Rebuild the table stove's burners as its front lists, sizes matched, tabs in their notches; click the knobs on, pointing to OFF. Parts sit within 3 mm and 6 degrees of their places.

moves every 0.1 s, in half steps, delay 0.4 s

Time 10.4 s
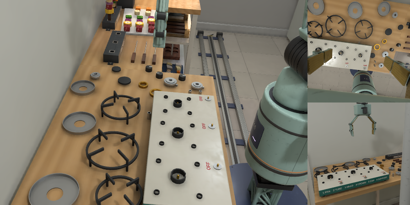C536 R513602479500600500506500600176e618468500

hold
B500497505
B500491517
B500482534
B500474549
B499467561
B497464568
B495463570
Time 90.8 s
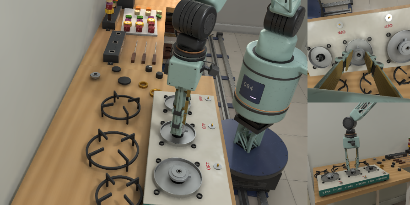C536 R532660444500600500469500405046e591505518

hold
hold
hold
hold
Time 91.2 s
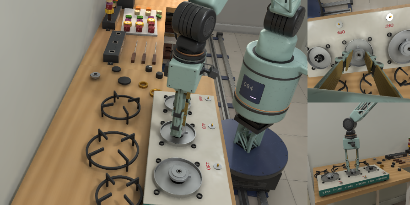C536 R532661444500600500469500405046e590505517

hold
R500500500500500500513
hold
hold
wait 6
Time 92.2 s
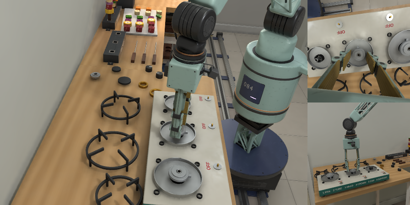C536 R532661444500600500469500405059e590505517

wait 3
R502482502
R498466504500500500492
R485462521500502500500
R466472542500504500500
R445480565500506500500
R432486583500510500500
R421498596500512498500
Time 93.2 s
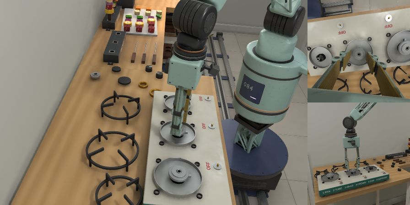C536 R532658444500600500469500405057e591504519

R419498602502512500500
R417498602502512500500
R417498602502512502500
R415500604502512502500
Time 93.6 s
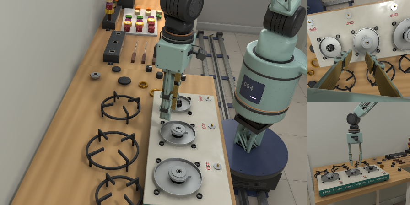C536 R521653457500600499464499407051e588500527

R417500604504512502500
R415500604504512502500
R415500602504512502500
R415500604504514502500
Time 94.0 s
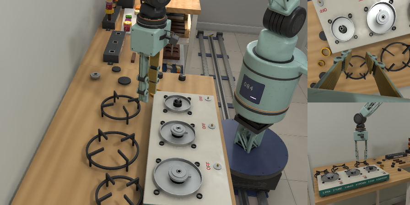C536 R504653478501600499456499410051e578499539

R417502604504514502500
R415502604502512502500
R415504602502512504500
R417514600504512504500
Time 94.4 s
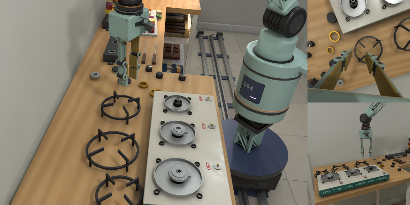C536 R486652500501600499448499415051e569501550

R421524596504512502500
R430542585504510502500
R445554569502510504500
R464562542502506504500
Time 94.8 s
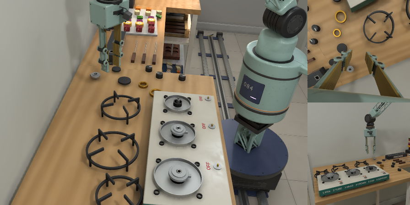C536 R468653523501600498440499420051e559504561

R479558523
R492546508
R498530502
R500514500
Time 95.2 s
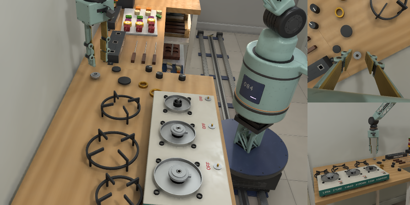C536 R453661541501600499434500425051e547512569

hold
hold
R500500498
hold
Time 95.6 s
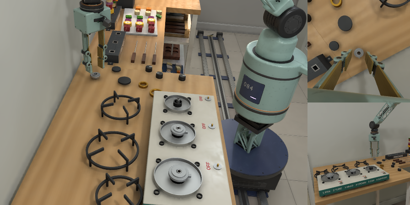C536 R450671544501600499433500426051e542517570

hold
R500512500500502500500
R500522500500504500500
R500528500
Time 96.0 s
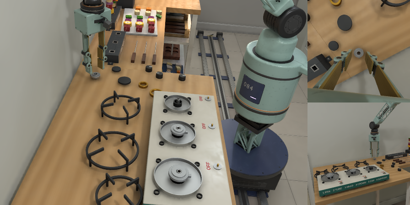C536 R450671544500600500433500426051e542517570

R502524500
R500518498
R500512498
R500504500
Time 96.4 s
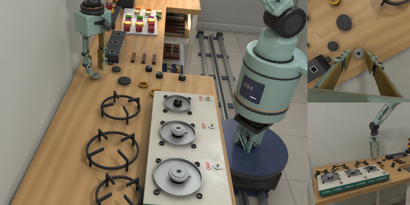C536 R450673544500600500432500427051e541518569

hold
hold
R500500500500500500483
hold
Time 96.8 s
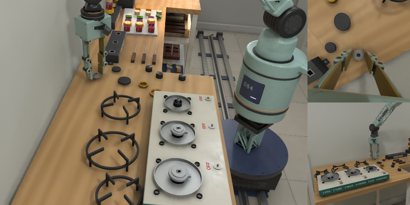C536 R450677544500600500432500427051e540520569

hold
hold
hold
hold
